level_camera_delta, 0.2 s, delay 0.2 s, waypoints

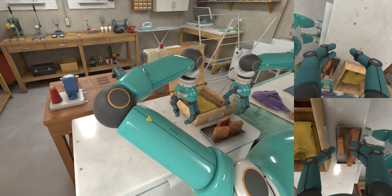R 420 451 620, 1 100 0, 46 0 -89, 38, tips 0 -28 145, 12 27 147, -12 27 147. L 142 394 489, 1 100 0, -67 1 74, 34, tips 0 26 146, 12 -25 146, -12 -25 147. Base. Camera 1424, 0 53 85, 100 0 0

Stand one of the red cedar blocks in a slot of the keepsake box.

R515513470500519501499t500500500i500500500m500500500 L500500500500500500501t500500500i500500500m500500500 B500500500
